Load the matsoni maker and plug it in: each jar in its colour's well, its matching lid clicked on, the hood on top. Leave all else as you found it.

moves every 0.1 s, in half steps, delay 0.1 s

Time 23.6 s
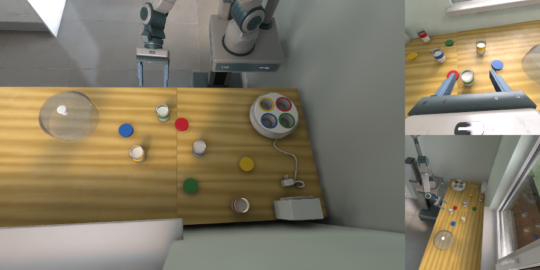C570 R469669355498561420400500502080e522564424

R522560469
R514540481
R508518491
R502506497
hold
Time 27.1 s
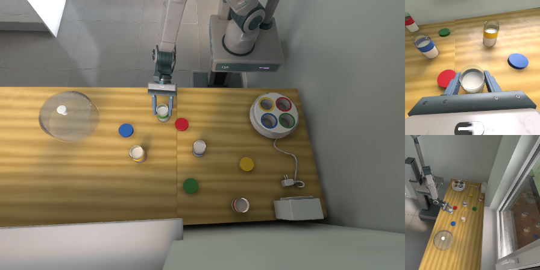C570 R475695341498561421400500503053e504579409

R521418504500490500500
R540410504500478500500
R557416503500468500500
R565430505500462500500
R570438505500460500500
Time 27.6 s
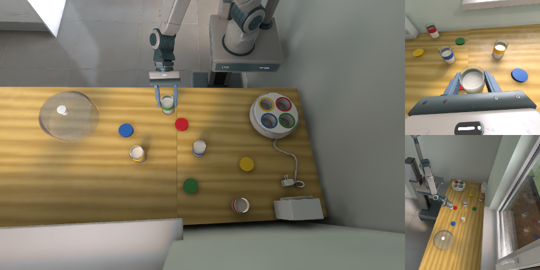C570 R485674341513561422401500483053e519567417

R570440508500460500500
R573444508500460500500
R575448509500460500500
R577456508500460500500
R579466509500460500500
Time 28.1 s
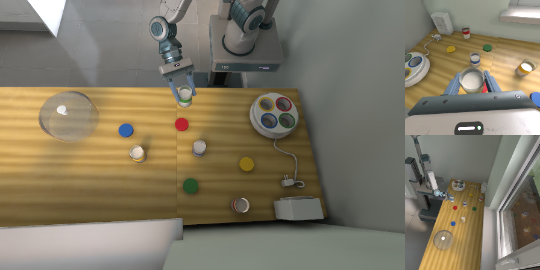C570 R504660343539561431413500451053e530562421

R585482510500460500500
R588492510501460498500
R592498510501462498500
R592500510500462500500
R591502512500460500500
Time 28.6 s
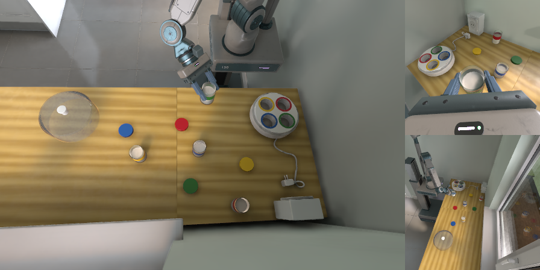C570 R524658345559561447432500426053e534561421

R587506512500460500500
R583516511500460500500
R583524511500462500500e489508479
R578534511500462500500e483514471
R573542512500462500500
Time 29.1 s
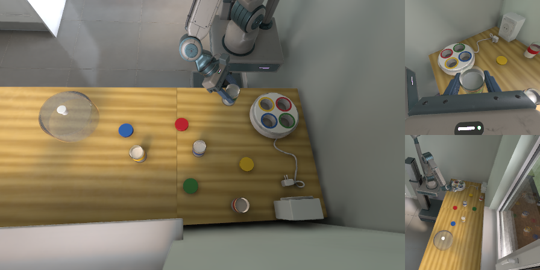C570 R546661347573561470462500407053e535561417

R566546511500464500500
R560544509500466500500
R544534509500474500500
R530522505500482500500
R514510504
